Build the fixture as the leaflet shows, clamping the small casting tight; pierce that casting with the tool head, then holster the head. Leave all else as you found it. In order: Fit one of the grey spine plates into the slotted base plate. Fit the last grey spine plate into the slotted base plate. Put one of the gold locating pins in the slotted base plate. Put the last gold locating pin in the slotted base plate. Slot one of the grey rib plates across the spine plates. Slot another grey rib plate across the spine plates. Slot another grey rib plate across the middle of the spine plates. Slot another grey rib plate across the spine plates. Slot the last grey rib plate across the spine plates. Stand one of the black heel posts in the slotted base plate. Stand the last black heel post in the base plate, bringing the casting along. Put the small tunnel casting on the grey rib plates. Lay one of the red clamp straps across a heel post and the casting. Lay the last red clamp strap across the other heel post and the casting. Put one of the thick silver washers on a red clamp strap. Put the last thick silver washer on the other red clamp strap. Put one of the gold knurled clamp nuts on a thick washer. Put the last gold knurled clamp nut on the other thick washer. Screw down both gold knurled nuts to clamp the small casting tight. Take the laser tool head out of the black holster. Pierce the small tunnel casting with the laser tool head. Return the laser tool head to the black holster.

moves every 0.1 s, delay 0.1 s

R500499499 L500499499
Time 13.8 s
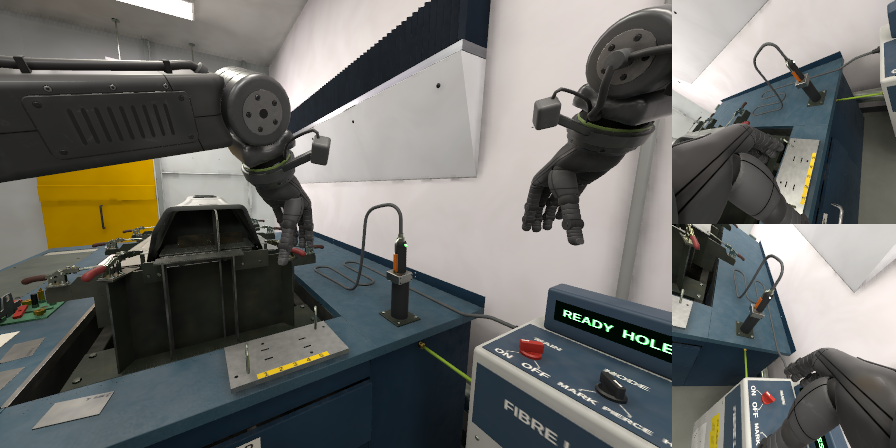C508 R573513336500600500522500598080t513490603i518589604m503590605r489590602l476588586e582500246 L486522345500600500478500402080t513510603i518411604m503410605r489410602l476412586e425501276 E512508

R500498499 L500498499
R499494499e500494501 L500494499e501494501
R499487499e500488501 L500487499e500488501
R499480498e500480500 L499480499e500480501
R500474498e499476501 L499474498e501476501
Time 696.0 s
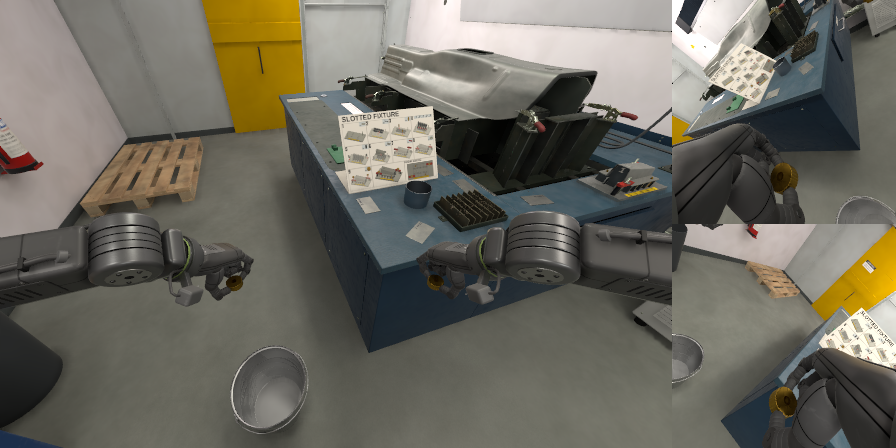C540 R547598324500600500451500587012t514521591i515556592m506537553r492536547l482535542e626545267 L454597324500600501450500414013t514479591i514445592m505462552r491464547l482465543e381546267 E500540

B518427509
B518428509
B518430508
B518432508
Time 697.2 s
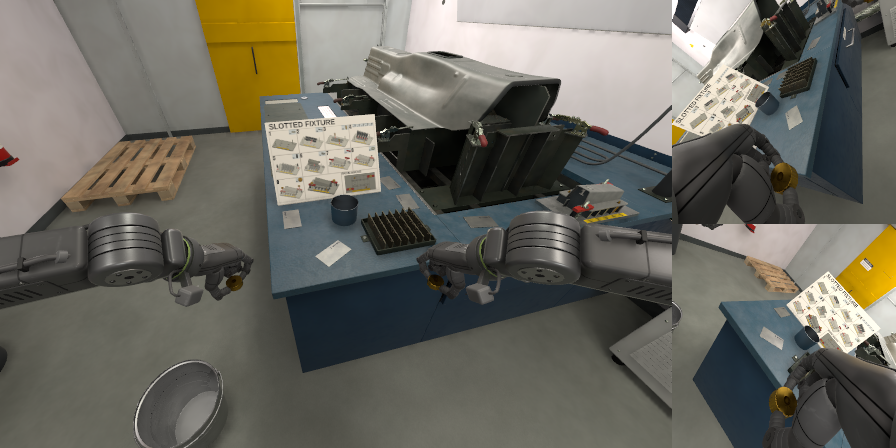C540 R547598324500600500451500587012t514521591i515556592m506537553r492536547l482535542e625544266 L454598324500600500450500414013t514479591i514445592m505462552r491464547l482465543e379546266 E500540

B511457505
B510460505
B509465505
B508470504
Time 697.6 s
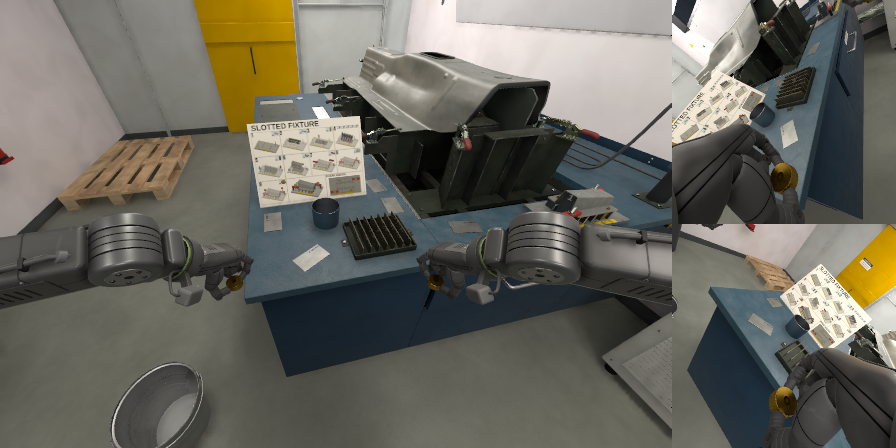C540 R547598324500600500451500587012t514521591i515556592m506537553r492536547l482535542e622545265 L454598324500600500450500414013t514479591i514445592m505462552r491464547l482465543e377546266 E500540

B506474503
B505478502
B504483502
B503487502
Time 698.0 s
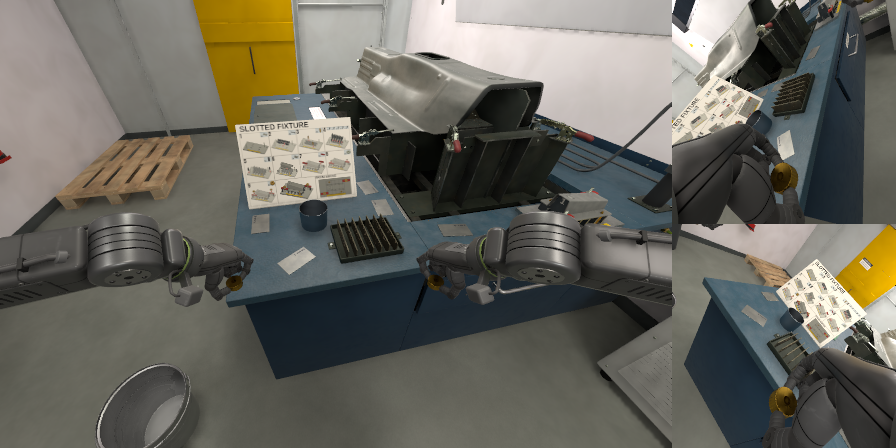C540 R547598324500600500451500587012t514521591i515556592m506537553r492536547l482535542e623545266 L454597324500600501450500414013t514479591i514445592m505462552r491464547l482465543e378546266 E500540

B502492501
hold
B501497500
B502494501
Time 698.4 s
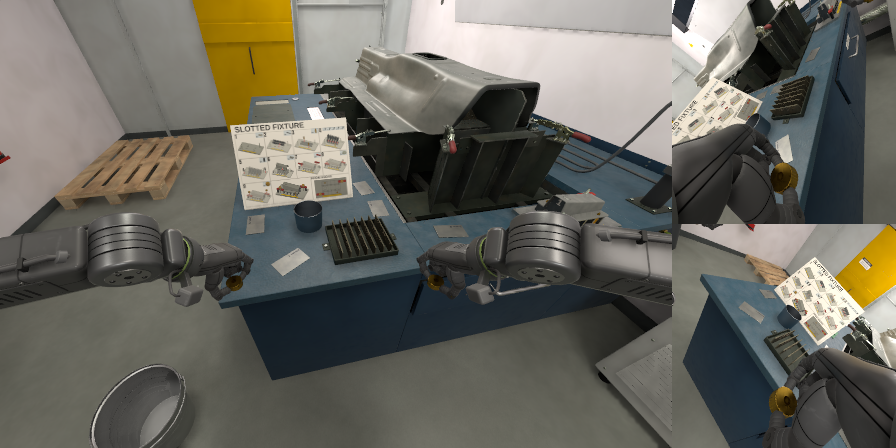C540 R547598324500600500451500587012t514521591i515556592m506537553r492536547l482535542e623545265 L454597324500600500450500414013t514479591i514445592m505462552r491464547l482465543e377546266 E500540

B503489502
B504483502
B505478503
B507474503
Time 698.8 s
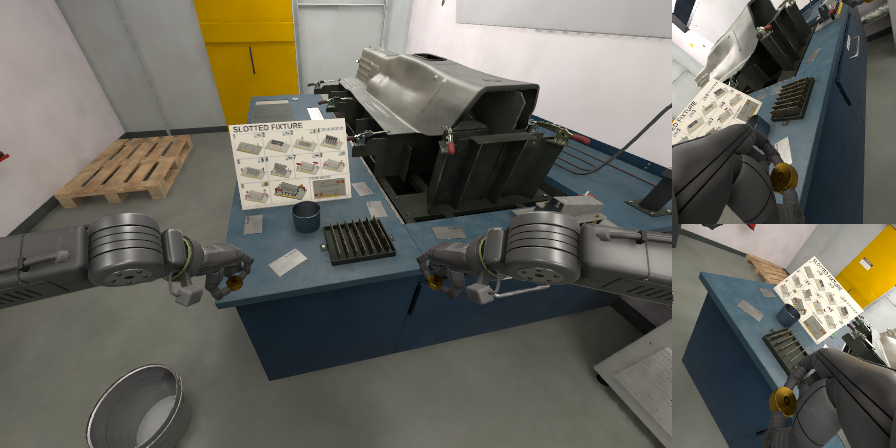C540 R547597324501600500451500587012t514521591i515556592m506537553r492536547l482535542e625545266 L454598324500600500450500414013t514479591i514445592m505462552r491464547l482465543e379546266 E500540

B508470504
B509465505
B510461505
B511457505
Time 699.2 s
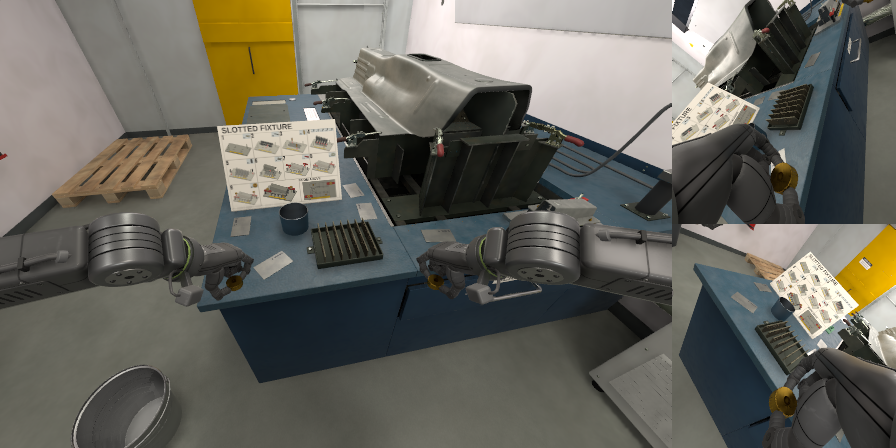C540 R547597324501600500451500587012t514521591i515556592m506537553r492536547l482535542e625544266 L454598324500600500450501414013t514479591i514445592m505462552r491464547l482465543e380546266 E500540

B512453506
B513449507
B514446507
B515443508
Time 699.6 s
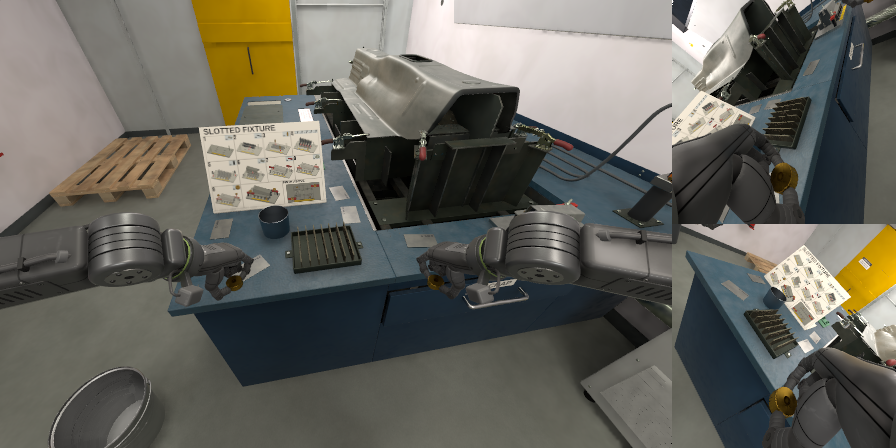C540 R547598324500600500451500587012t514521591i515556592m506537553r492536547l482535542e626545267 L454598324500600501450500414013t514479591i514445592m505462552r491464547l482465543e380546266 E500540

B516440508
B516437508
B517435508
B518433509
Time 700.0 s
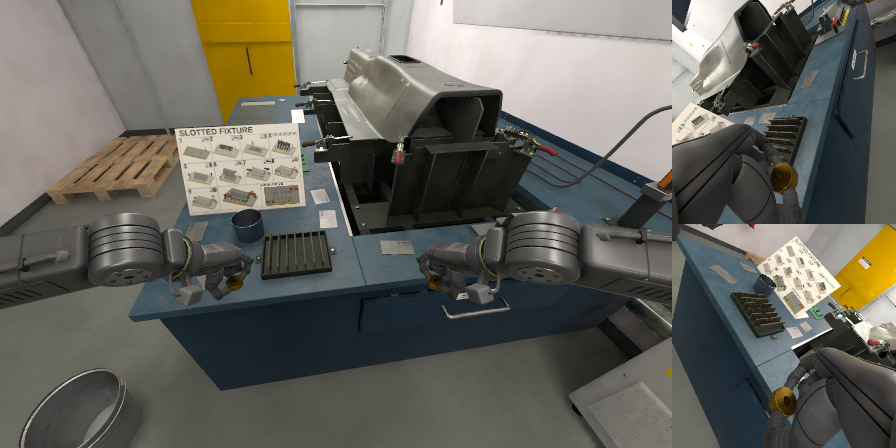C540 R547598324500600500451500587012t514521591i515556592m506537553r492536547l482535542e626544267 L454598324500600500450500414013t514479591i514445592m505462552r491464547l482465543e381546266 E500540

B518431509
B518429509
B519428510
B519428510
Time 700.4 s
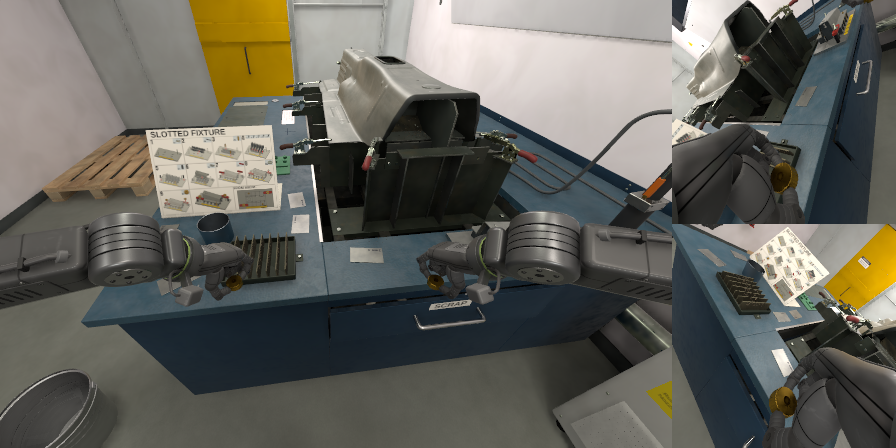C540 R547598324500600500451500587012t514521591i515556592m506537553r492536547l482535542e627544267 L454598324500600500450500414013t514479591i514445592m505462552r491464547l482465543e381546266 E500540

B519427509
B519427509
B519427510
B519428510
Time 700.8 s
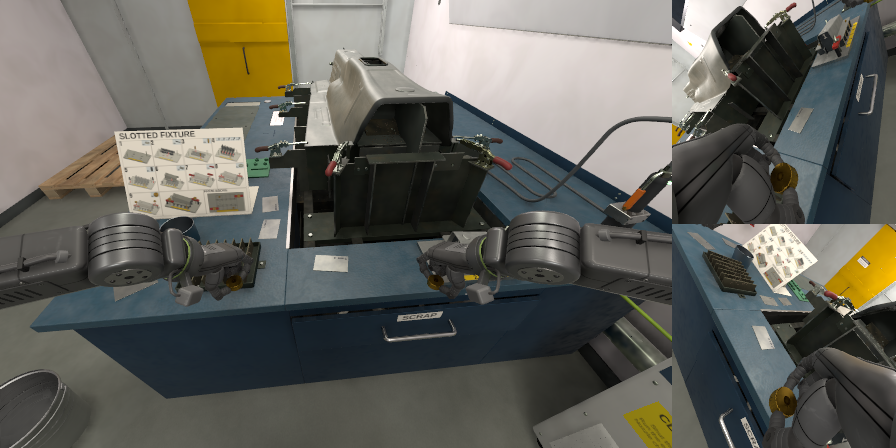C540 R547598324500600500451500587012t514521591i515556592m506537553r492536547l482535542e623544265 L454598324500600500450500414013t514479591i514445592m505462552r491464547l482465543e377546266 E500540

B519428509
B518429509
B518431509
B518433509
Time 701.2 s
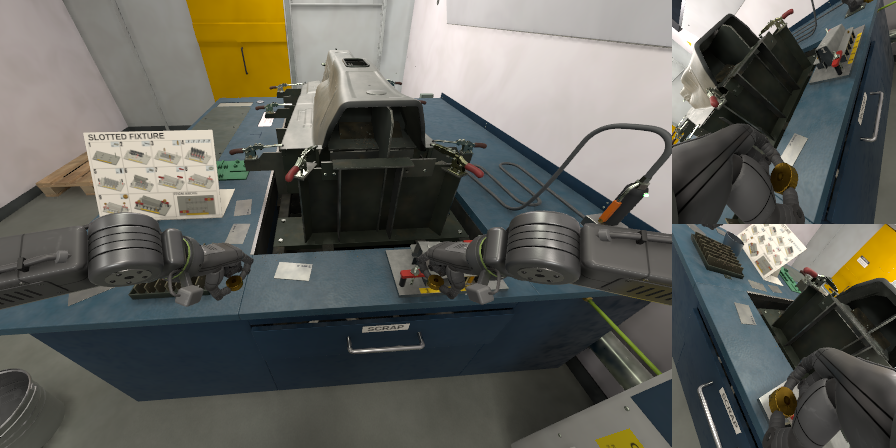C540 R547598324500600500451500587012t514521591i515556592m506537553r492536547l482535542e626545267 L454598324500600500450500414013t514479591i514445592m505462552r491464547l482465543e381546266 E500540

B517435509
B516437508
B516440508
B515443508
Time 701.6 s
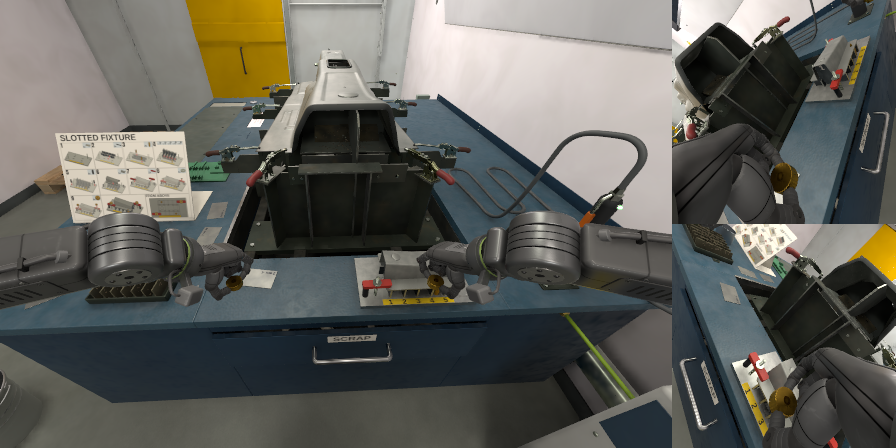C540 R547598324500600500451500587012t514521591i515556592m506537553r492536547l482535542e625545267 L454598324500600500450500414013t514479591i514445592m505462552r491464547l482465543e380546266 E500540

B514446507
B513449506
B512453506
B511457506
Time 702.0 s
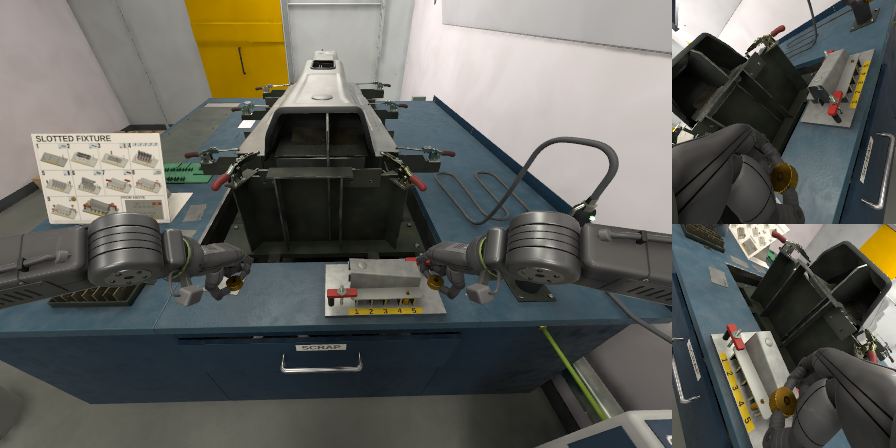C540 R547598324500600500451500587012t514521591i515556592m506537553r492536547l482535542e625545266 L454597324500600500450500414013t514479591i514445592m505462552r491464547l482465543e379546266 E500540

B510461505
B509465505
B508469504
B507474503
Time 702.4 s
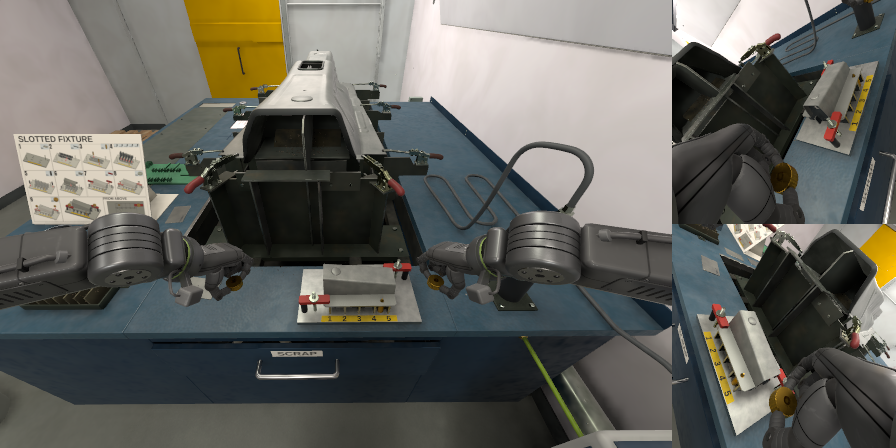C540 R547598324500600500451500587012t514521591i515556592m506537553r492536547l482535542e624545266 L454597324500600500450500414013t514479591i514445592m505462552r491464547l482465543e378546266 E500540

B505478503
B504483502
B503488502
B502493501
